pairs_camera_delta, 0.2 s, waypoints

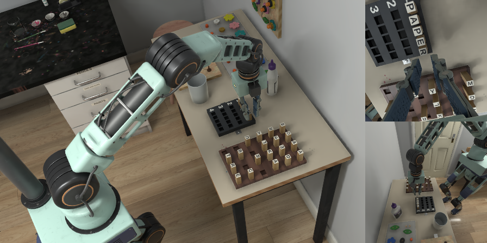R 231 -31 1348, 17 63 76, 94 -33 7, 22. Base. Camera 1126, -17 -62 -76

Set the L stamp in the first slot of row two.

position x=+9 y=+26 z=-37 rotation rx=+0.0 ry=-0.1 rz=+0.2 | base forward=+0 left=+0 turn_left=+0.0
